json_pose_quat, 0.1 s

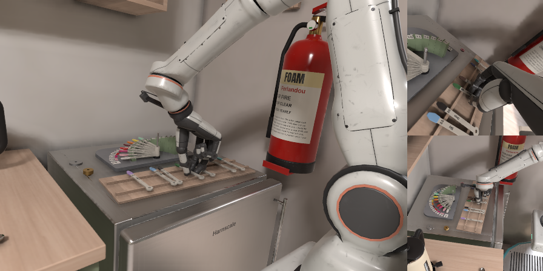R 548 -40 29, 0 0 -100, 10 -100 0, 5, tips 21 53 177, 33 80 178, 9 80 178, -14 57 89, -30 56 80. Base. Camera -49 430 321, 74 -63 -24, -62 -78 11
{"arm": {"position": [0.548, -0.040, 0.029], "rotation": [0.000, -0.999, -0.049, -0.001], "gripper": 0.005, "thumb": [0.021, 0.053, 0.177], "index": [0.033, 0.080, 0.178], "middle": [0.009, 0.080, 0.178], "ring": [-0.014, 0.057, 0.089], "little": [-0.030, 0.056, 0.080]}, "base": [0.000, 0.000, 0.000]}

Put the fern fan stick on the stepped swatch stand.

{"arm": {"position": [0.548, -0.040, 0.028], "rotation": [-0.001, -0.999, -0.049, 0.000], "gripper": 0.000, "thumb": [0.022, 0.065, 0.173], "index": [0.032, 0.074, 0.176], "middle": [0.008, 0.074, 0.175], "ring": [-0.014, 0.057, 0.085], "little": [-0.029, 0.057, 0.077]}}
